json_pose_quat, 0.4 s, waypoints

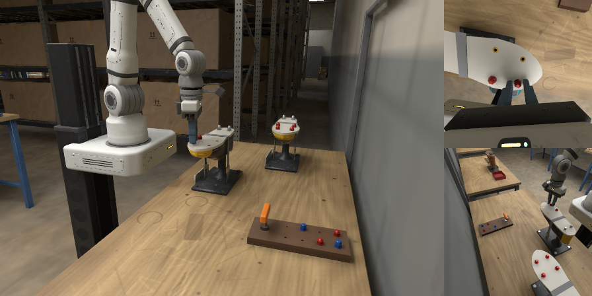R 366 -94 198, 0 1 -100, 26 -97 0, 22. Camera 717 -894 442, -29 91 -30, 95 31 0
{"arm": {"position": [0.366, -0.094, 0.198], "rotation": [0.003, -0.991, -0.131, -0.003], "gripper": 0.022}}

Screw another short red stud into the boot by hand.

{"arm": {"position": [0.367, -0.094, 0.198], "rotation": [0.000, -0.840, -0.543, -0.002]}}
